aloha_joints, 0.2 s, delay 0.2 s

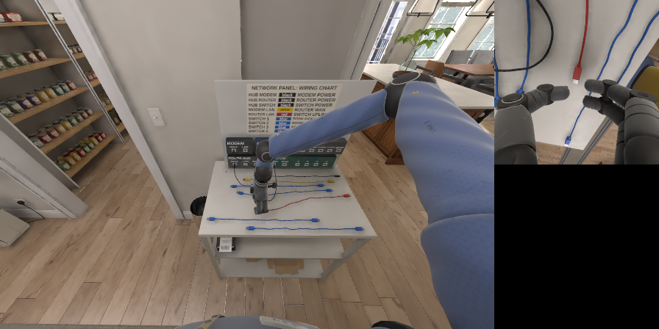R joints 98 24 -125 113 -55 -3 -20, 639 -56 62, -2 7 -100, -97 -25 0, 22, tips 0 -23 159, 15 22 160, -15 22 160. Torso joints 849. Base. Head 0 42. Camera 141 -4 811, 74 0 -67, 0 -100 0
[1.711, 0.424, -2.173, 1.966, -0.952, -0.059, -0.344, 0.14, 0.000, -0.023, 0.159, 0.015, 0.022, 0.160, -0.015, 0.022, 0.160, 0.849, 0.000, 0.000, 0.000, 0.000, 0.734]

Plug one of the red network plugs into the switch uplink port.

[1.662, 0.450, -2.187, 1.930, -0.933, -0.087, -0.324, 0.15, 0.000, -0.023, 0.159, 0.015, 0.022, 0.160, -0.015, 0.022, 0.160, 0.849, 0.000, 0.000, 0.000, 0.002, 0.733]
